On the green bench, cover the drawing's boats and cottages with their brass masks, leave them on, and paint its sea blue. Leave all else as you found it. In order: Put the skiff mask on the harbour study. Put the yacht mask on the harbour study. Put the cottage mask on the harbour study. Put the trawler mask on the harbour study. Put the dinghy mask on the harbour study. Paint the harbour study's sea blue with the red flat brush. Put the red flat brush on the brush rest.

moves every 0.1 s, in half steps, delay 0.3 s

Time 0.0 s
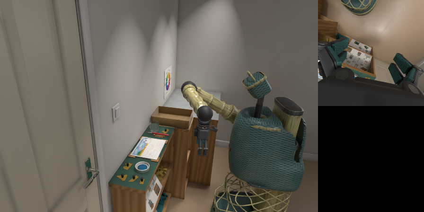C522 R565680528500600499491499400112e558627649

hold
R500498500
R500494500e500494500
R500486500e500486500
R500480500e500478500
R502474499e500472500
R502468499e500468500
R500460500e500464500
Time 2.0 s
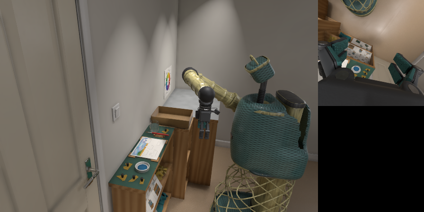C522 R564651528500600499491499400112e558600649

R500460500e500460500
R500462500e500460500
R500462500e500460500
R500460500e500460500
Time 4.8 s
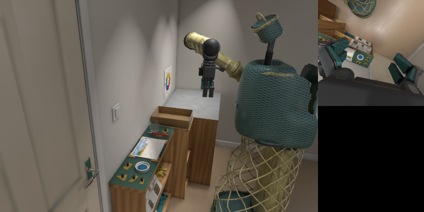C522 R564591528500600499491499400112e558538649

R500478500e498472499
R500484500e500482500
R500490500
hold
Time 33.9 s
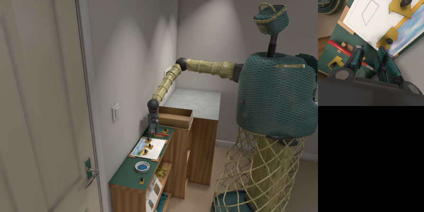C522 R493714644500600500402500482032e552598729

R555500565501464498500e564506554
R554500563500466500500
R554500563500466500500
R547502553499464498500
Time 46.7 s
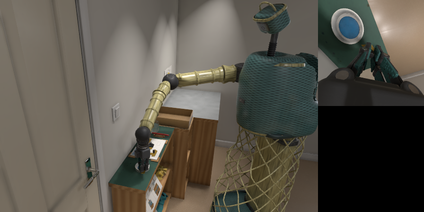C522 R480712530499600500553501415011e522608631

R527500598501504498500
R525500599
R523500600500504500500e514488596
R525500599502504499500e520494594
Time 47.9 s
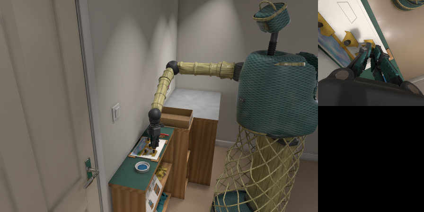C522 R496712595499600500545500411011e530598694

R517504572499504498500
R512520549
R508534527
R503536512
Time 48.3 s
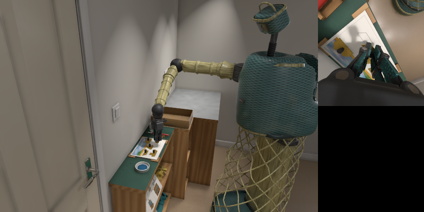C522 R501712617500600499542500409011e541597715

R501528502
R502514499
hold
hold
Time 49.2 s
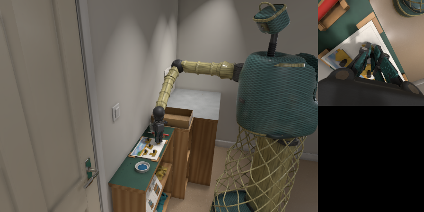C522 R502720621500600500542500409011e542600716

R500504500
R502508499
R502508499
R499506498501500502521
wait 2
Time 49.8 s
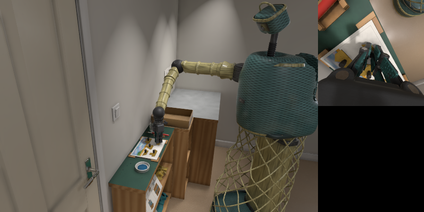C522 R502721621500600500542500409011e542600716

hold
hold
hold
R502488499
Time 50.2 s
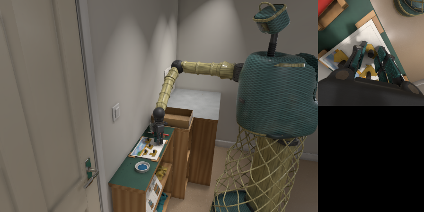C522 R502722620499600500542500409032e542601715

R502474501
R502460506500502500500
R502456514499506498500e515484523
R503468532500518500500e524492532
R507486550502530499500e531498541
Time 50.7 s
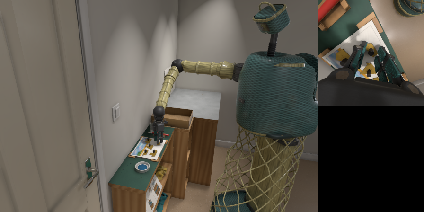C522 R502718621499600500542500409032e542599716

R506496563500534500500e536500546
R508504569500536500500
R506502569500536500500
R506500569500536500500
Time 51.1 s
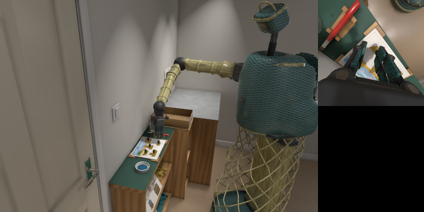C522 R503712631500600500523500403032e550596726

R508500569500536500500
R507500565500536500500
R505502551502536499500
R503502532502532499500
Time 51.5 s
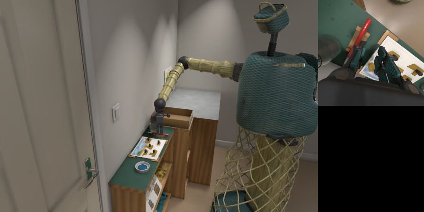C522 R504713645500600500499500400032e557596735

R501500512500520500500
R501498502
Re502506501
hold
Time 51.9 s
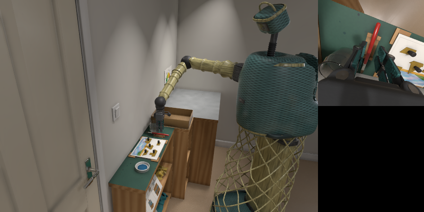C522 R505713655500600500474500403032e564596741

hold
hold
hold
hold
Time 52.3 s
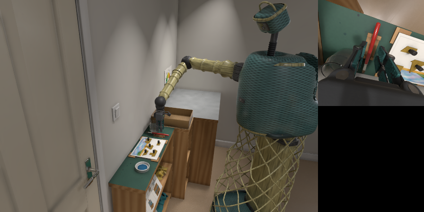C522 R505713655500600500473500404032e565597742

hold
R501498498
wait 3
R500508500e500510500
R500520500e497516497
R500534500e491516492
R500544500e488516489
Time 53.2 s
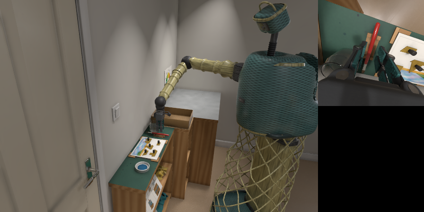C522 R505713655500600500473500404032e565597742

R502544499
R502532499
R502518499
R500508500
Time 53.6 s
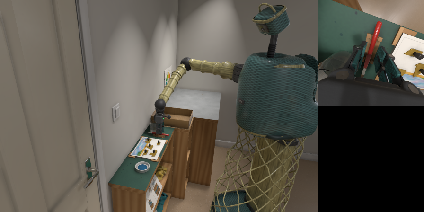C522 R505720655500600500473500404032e563601741

R500504500
hold
hold
R500498500502500499468
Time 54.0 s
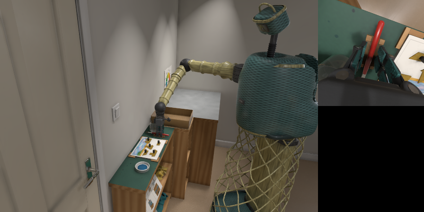C522 R505725655500600500473500404032e562602739

hold
R501500498500500500500
R501500498
hold
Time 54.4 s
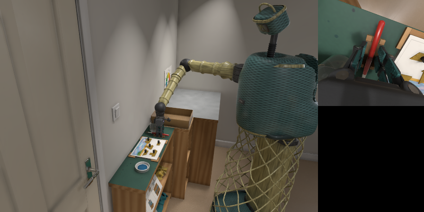C522 R505725655500600500473500404022e561602739

hold
R500486500
R499472498498502501500
R501458489494510502500
R500446479491518505500
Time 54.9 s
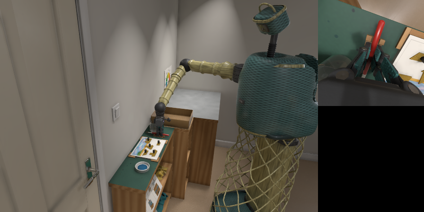C522 R505725655500600500473500404013e561602739

R498430473487522506500
R498422471485526505500e531484526
R498438473485528505500e527496521
R496462478485528506500
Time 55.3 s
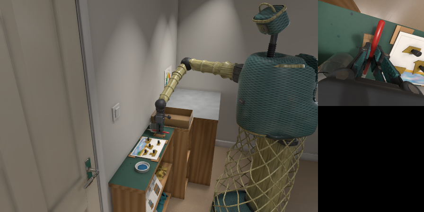C522 R505717653498600496466496406013e565600742

R492482479484528509500
R488490481483530511500
R488494481483532511500
R486494481483532511500
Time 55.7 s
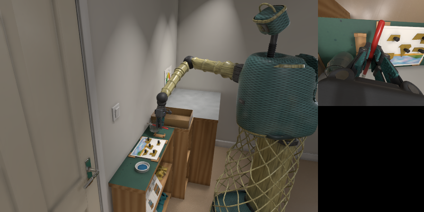C522 R504703647491598485446482418013e571598748

R485494484483532511500
R483494486483530513500
R484494488483530513500
R482492489483530513500
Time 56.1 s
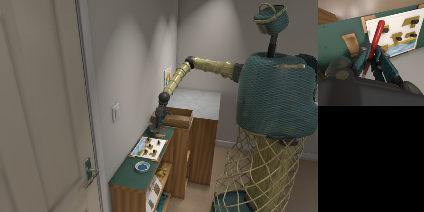C522 R501702643480595477432469434013e573599749

R483492491484530515500
R481492493484530515500
R482490495484530515500
R480488497484530515500e515522510
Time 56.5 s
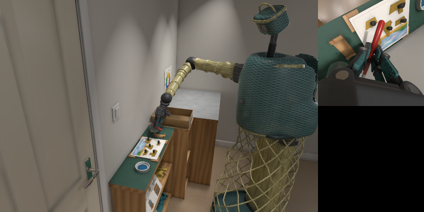C522 R497700640463588471422454459013e576601751

R481486499482530516500
R484486503480528516500
R484484503480526518500
R485482505478526519500
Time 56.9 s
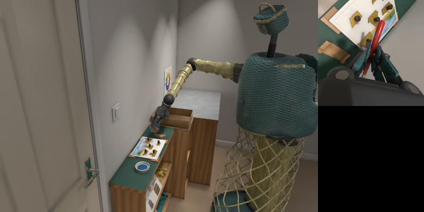C522 R493699639449581470420443481013e578604752

R485480506478526517500
R486480510478526517500
R486480510480528518500
R489480512480526518500
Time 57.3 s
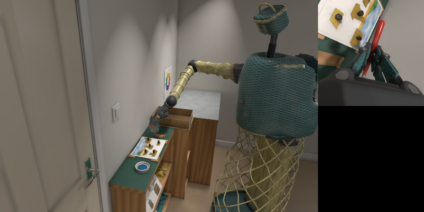C522 R489695640432567470428432510013e582609755

R491480513478524517500
R492478517476524518500
R496478520474524518500
R498476521474522518500
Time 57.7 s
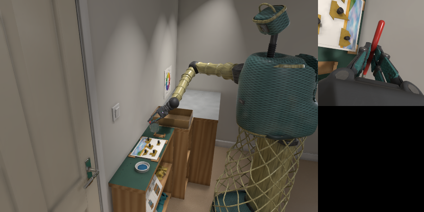C522 R486691643421556474439427531013e584611755

R500476523476520518500
R500476523476522518500
R503480524474522518500
R505480525474522518500
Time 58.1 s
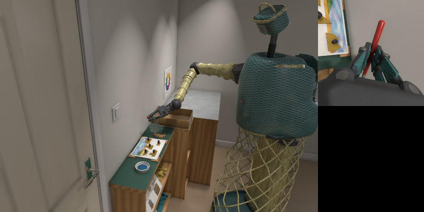C522 R485686647411541480455429555013e587614757

R507480529474520518500
R507482531474520516500e512510505
R510482533472520517500e512510505
R512484532472520517500e509510503
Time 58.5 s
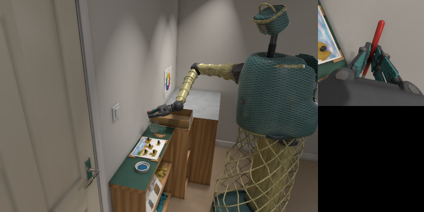C522 R486681653403524489477439576013e590616758

R512486534474520516500
R513488536473520514500
R515488535470520513500
R515488535470520513500
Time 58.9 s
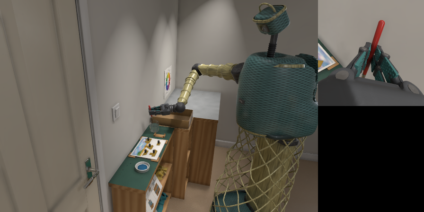C522 R487677660401513498493454588013e592617759

R515490537472520512500
R518494539472520512500
R518496539470520511500
R517496535472518510500
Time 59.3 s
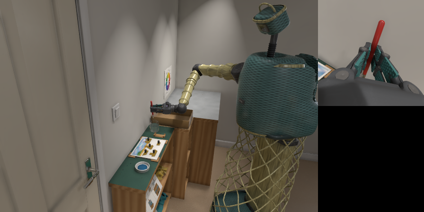C522 R490675668401504511510475596013e593618759

R510496520483512507500
R504498505
hold
hold
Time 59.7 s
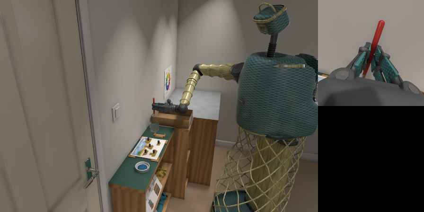C522 R494674677403500525525499597013e595618760

R502500499
hold
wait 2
R499508498
R499520498
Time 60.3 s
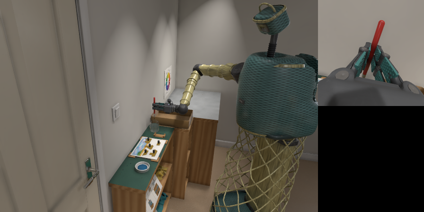C522 R494674678404500527527500596013e594618760

R500538500
R500552500
R499560498e488532487
R499558498e490534486
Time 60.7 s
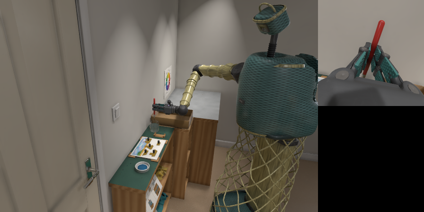C522 R494679678404500527527500596013e593620759

R501544498
R502524499
R502498499
R501474498
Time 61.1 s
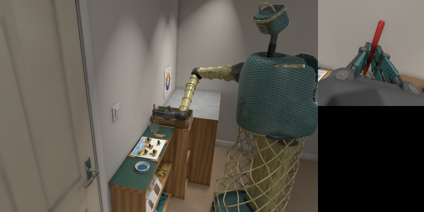C522 R494691678404500527527500596013e591626756

R499448498
R501432498
R500434492
R499450482
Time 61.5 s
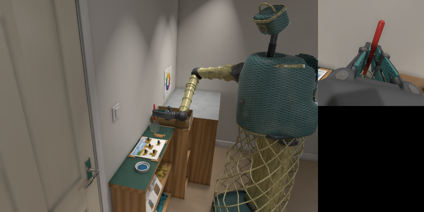C522 R494686678404500527527500596013e592624757

R494472460
R489490436
R487500414e448552457
R488506401
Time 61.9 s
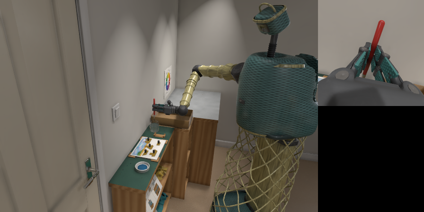C522 R494675675404500527527500596013e593620759

R488510395
R487512393
R488512395e437558427
R488512395e442558423
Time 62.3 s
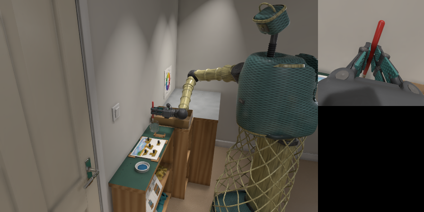C522 R491676653404500527527500596013e578633746

R486512396e443554419
R487512393e446550416
R488512395e449546413
R488512397e453542412
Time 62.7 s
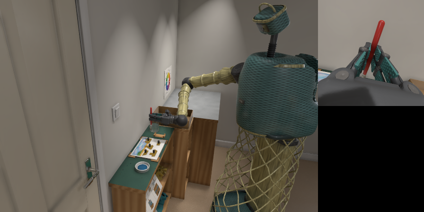C522 R489679633404500527527500596013e568642733

R488512395e456540409
R488512395e460536406
R488512395e464532406
R488510395e470530405
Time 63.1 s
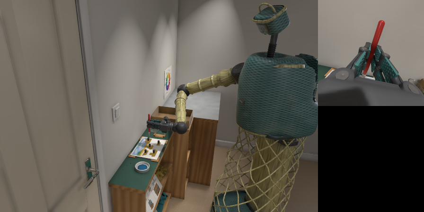C522 R486681610404500527527500596013e556653714

R488510395e474528404
R486512396
R486512396
R488512397
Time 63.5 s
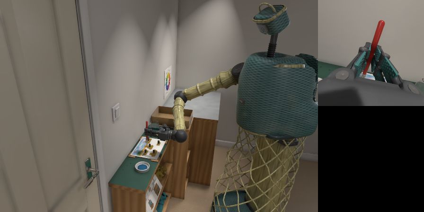C522 R483684584404500527527500596013e547662687

R491512407
R492514417
R493526442
R496536466e508522464
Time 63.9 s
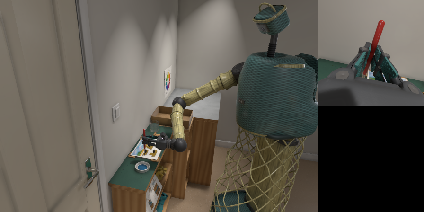C522 R480687562404500527527500596013e543666665

R498536486
R501532496
R500526500
R502522499
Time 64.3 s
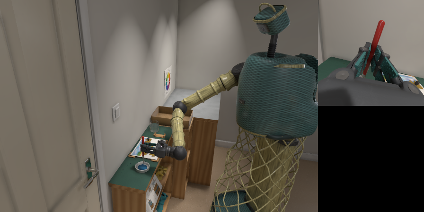C522 R479694553404500527527500596013e544670655

R500512500
hold
hold
R495508485
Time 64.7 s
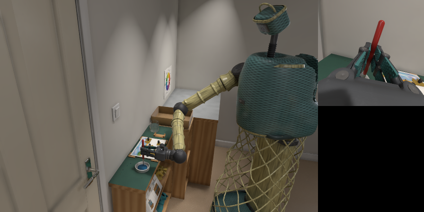C522 R479697553404499527527500596013e545671655

R491504469
R490504459
R490504465
R500504492
